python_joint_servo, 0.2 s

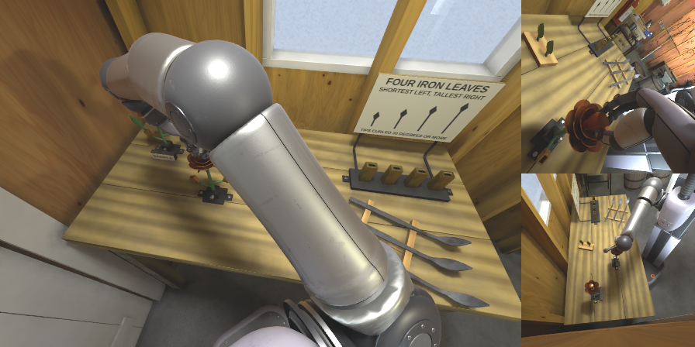R joints 137 -12 11 69 -17 -99 150, 489 -95 1063, -1 1 -100, -67 -74 0, 14, tips 8 26 103, 20 56 106, 5 50 103, -9 36 47. Torso joints 777. Base. Head -31 53. Camera 113 -37 1442, 52 -31 -79, -51 -86 0
arm.servo_j([2.386, -0.217, 0.187, 1.200, -0.294, -1.722, 2.614])
arm.gripper.move(0.014)
arm.move_thumb(0.008, 0.026, 0.103)
arm.move_index(0.020, 0.056, 0.106)
arm.move_middle(0.005, 0.050, 0.103)
arm.move_ring(-0.009, 0.036, 0.047)
torso.move(0.777)
base.move(0.000, 0.000, 0.000)
head.move(-0.534, 0.919)

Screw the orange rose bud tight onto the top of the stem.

arm.servo_j([2.384, -0.214, 0.184, 1.194, -0.299, -1.720, 2.610])
arm.gripper.move(0.019)
arm.move_thumb(0.009, 0.023, 0.103)
arm.move_index(0.019, 0.059, 0.106)
arm.move_middle(0.005, 0.054, 0.103)
arm.move_ring(-0.009, 0.036, 0.048)
